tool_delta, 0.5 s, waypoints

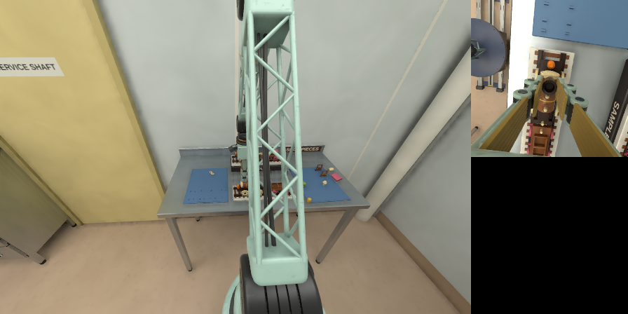R 49 635 717, 0 100 0, -5 0 100, 26. Base. Camera 1691, 0 57 82, 100 0 0

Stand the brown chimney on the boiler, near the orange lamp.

R500500501500500500515 B500500500
